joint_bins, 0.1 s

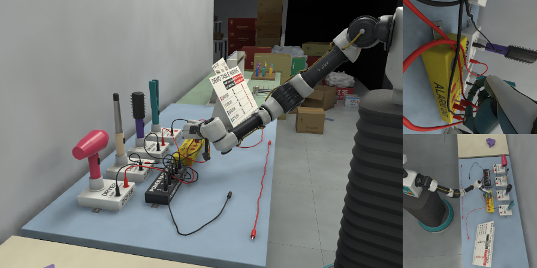R joints 7 43 47 -25 -80 42, 179 -754 874, -83 -33 -46, 35 -94 3, 1, tips 17 35 107, 22 56 109, 6 45 62, -10 43 56, -22 42 51. Torso joints 415. Base. Camera 1298 6 1379, -79 -51 -34, -55 84 0

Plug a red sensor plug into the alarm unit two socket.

128 128 128 128 128 128 0 128 128 128 128 128 128 128 128 128 128 128 128 128 128 128 128 128 128 128
